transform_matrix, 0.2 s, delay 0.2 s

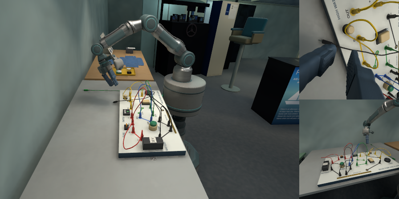R 456 378 154, -47 -6 -88, -86 24 44, 24. Base. Camera 5 1491 629, 17 -88 -44, -97 -22 7
matrix: -0.183 -0.865 -0.468 0.456 -0.970 0.236 -0.058 0.378 0.161 0.443 -0.882 0.154; gripper: 0.024
base: 0.000 0.000 0.000

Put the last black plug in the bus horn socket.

matrix: 0.279 -0.900 -0.336 0.454 -0.958 -0.235 -0.166 0.371 0.070 0.368 -0.927 0.126
